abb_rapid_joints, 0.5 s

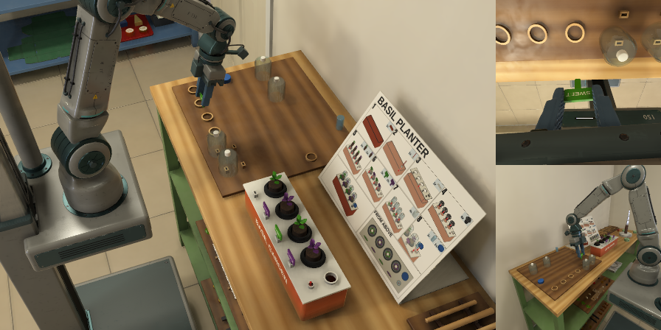R joints -15 16 7 115 3 63 16, 402 152 159, -26 -1 -97, 8 -100 -1, 33. Torso joints 524. Base. Camera 113 -1039 1174, 23 65 -73, 94 -35 -1
MoveAbsJ [-15.0,16.3,7.1,115.3,3.3,62.9,15.8], vmax, fine, tool0;
g_MoveTo 33.0;
Set_torso [524.0];
Set_base [0.0,0.0,0.0];

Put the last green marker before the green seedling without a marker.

MoveAbsJ [-3.6,12.1,0.5,116.5,0.2,66.6,1.0], vmax, fine, tool0;
g_MoveTo 27.2;
